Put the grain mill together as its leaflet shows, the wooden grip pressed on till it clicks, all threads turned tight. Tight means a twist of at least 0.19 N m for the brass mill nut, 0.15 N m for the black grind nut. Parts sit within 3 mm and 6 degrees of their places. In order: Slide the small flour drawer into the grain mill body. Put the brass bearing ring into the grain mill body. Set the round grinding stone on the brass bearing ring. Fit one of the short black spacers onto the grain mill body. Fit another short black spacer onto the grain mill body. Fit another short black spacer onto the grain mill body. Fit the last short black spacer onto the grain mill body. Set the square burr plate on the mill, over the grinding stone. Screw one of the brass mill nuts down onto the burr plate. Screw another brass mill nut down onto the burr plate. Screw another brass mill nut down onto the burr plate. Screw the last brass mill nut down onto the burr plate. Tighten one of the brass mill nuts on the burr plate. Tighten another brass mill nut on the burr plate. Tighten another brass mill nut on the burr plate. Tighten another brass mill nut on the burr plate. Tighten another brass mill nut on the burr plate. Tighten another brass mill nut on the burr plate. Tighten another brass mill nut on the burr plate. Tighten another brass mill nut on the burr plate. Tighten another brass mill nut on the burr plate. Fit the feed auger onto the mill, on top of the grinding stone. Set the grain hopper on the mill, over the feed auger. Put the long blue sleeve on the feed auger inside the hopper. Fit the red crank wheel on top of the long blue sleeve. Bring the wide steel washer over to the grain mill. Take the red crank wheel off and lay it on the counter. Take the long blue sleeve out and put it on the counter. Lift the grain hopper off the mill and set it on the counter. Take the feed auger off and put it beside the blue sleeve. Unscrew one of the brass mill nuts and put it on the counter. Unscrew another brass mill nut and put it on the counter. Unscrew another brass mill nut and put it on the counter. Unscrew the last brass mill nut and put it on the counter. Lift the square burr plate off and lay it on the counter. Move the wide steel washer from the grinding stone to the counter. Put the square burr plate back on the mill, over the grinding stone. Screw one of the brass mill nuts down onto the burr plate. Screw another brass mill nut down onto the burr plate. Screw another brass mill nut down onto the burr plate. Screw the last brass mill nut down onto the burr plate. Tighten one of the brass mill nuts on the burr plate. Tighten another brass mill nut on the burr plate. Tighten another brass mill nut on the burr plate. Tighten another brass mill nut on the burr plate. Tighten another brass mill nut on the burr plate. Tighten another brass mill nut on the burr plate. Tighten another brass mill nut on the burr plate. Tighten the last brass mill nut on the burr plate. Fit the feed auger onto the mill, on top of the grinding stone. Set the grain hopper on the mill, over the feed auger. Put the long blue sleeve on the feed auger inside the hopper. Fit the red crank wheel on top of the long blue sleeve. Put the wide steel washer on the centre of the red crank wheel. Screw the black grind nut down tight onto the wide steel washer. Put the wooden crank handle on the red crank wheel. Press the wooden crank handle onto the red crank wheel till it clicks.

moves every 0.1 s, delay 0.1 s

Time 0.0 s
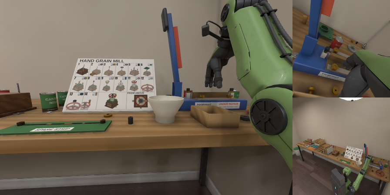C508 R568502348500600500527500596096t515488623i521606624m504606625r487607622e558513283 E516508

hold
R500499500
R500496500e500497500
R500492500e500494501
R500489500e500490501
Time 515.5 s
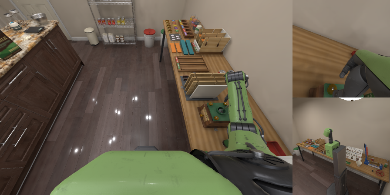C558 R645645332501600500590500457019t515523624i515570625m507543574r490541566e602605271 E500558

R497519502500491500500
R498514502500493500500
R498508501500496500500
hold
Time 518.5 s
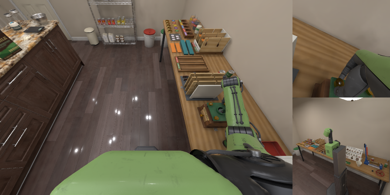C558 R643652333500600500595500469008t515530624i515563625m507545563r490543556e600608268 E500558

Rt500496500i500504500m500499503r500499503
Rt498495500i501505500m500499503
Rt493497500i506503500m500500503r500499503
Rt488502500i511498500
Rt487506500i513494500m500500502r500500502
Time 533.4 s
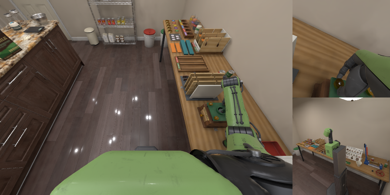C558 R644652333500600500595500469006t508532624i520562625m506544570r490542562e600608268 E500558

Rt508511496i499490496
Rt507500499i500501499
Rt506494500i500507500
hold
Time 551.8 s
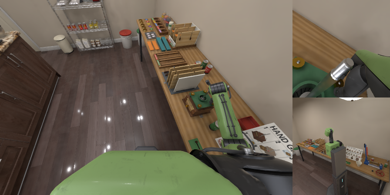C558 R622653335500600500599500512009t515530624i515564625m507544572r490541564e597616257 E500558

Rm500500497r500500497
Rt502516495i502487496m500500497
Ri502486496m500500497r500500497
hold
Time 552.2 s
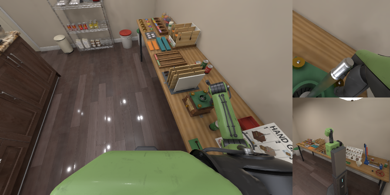C558 R622653335500600500599500512009t515530625i516563625m507544569r490541561e597616258 E500558

Rt502516495m500500497r500501497
hold
Rm500500497r500501498
Rt503517495i502485495m500500497r500501498
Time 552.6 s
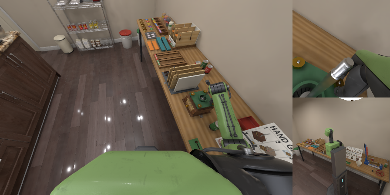C558 R622652335500600500599500512009t514530624i516563625m507544565r490542557e597616258 E500558

hold
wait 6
Rt501509497i501491497m500500501r500500501
Rt500496500i500504500m500500502r500499502
Rt498496500i502505500m500500503r500499503
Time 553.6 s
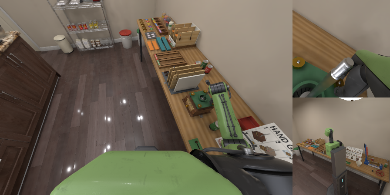C558 R622653335500600500599500512009t514530624i516564625m507544563r490543556e597616257 E500558

Rt494498500i507503500m500500503
Rt488502500i511498500r500500502
Rt486506500i512494500m500500502
Rt491508500i509492500r500500502
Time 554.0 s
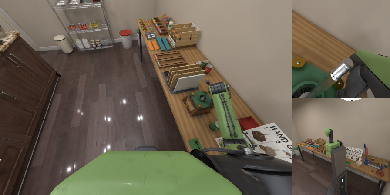C558 R622652335500600500599500512012t506528625i525566625m507544566r490542559e597616258 E500558

Rt500511500i501490499m500500502
Rt510515498i494486496
Rt514516497i491484494
Rt515510499i493488496
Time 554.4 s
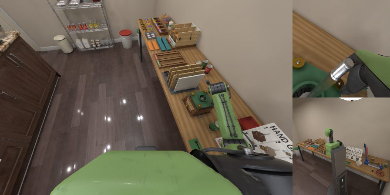C558 R622652335500600500599500512000t502537624i528557625m507544568r490542561e597616258 E500558

Rt515509498
Rt515510498i494488495r500500501
Rt516512497i494487494m500500501
Rt517513496i494487493
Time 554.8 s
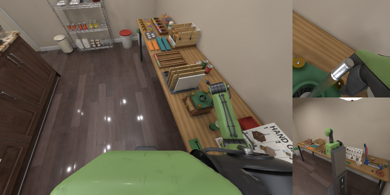C558 R622652335500600501599500512001t502536624i525558625m507544569r490542561e597616257 E500558

Rt517514495i494486493
Rt518515495
Rt518516495
Ri499484494
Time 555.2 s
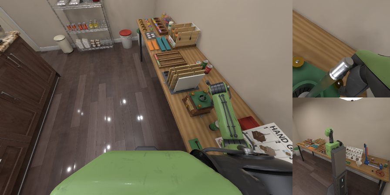C558 R622653334500600500599500512003t507534624i518561625m507544569r490542562e597616258 E500558

Rt508495501i497503501
Rt508492501i498506501
Rt507492501i499507500
Rt501497500i504504499
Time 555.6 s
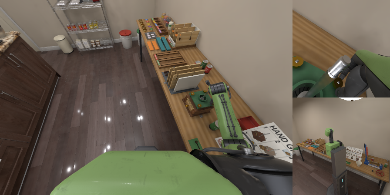C558 R622653335500600500599500512012t513528625i515565626m507544569r490542562e597616257 E500558

Rt490501500i510500500
Rt485505500i514495500
Rt487507500i512492500
Rt496509499i505491499
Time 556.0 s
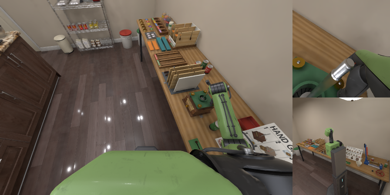C558 R622652335500600500599500512009t501530625i529563625m507544569r490542562e597616258 E500558

Rt506513499i496487497
Rt513517498i492484495
Rt515510499i493488496
hold
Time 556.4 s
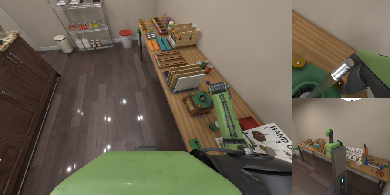C558 R622652335500600500599500512000t502537625i528557625m507544569r490542562e597616257 E500558

Rt515511498i494488495
Rt515512497i494487494
Rt515513496i493487494
Rt516514495i493487493
Rt517514494i494486493
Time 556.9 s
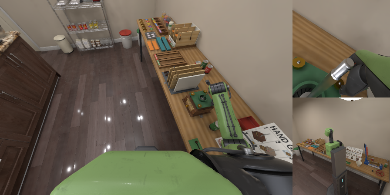C558 R622652335500600500599500512001t503536624i525559625m507544569r490542562e597616257 E500558

Rt517515494i495484493
Ri498484494
Rt508496501i497503500
Rt507493501i499506501
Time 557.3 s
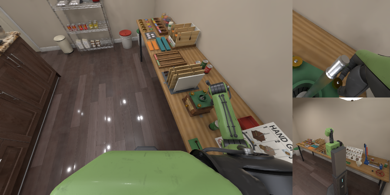C558 R622653334500600499599500512002t509535623i516560624m507544569r490542562e596616258 E500558

Rt506491501i499507500
Rt503495500i502504500
Rt493499500i507501500
Rt487504500i513497500
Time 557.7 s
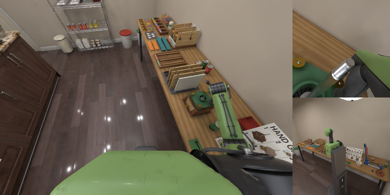C558 R622653335500600500599500512014t515526624i515567625m507544570r490542562e597616257 E500558

Rt485508500i513493500
Rt492509500i508492500
Rt502512500i499489499
R500500500t511515499i493485496
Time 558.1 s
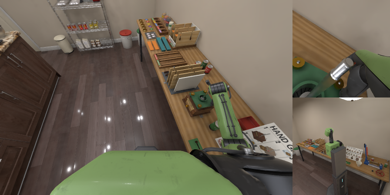C558 R622652335500600500599500512004t500533624i530560625m507544570r490542562e597616258 E500558

Rt514516497i492484494
Rt515510499i494488496
Ri494488495
Rt514510498
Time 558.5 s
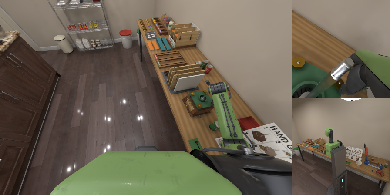C558 R622652335500600500599500512000t503536625i527558625m507544570r490542562e597616258 E500558

R500500500t514511497
Rt515512497i495488494
Rt515512497i494487494
Rt515513497
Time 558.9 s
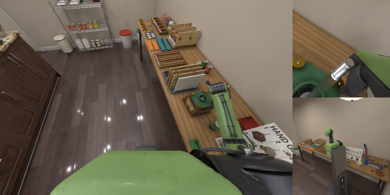C558 R622653335500600500599500512001t503535624i526559625m507544570r490542562e597616257 E500558

Rt515513496i495487494
hold
Rt504497501i501503500
Rt501494501i503504500
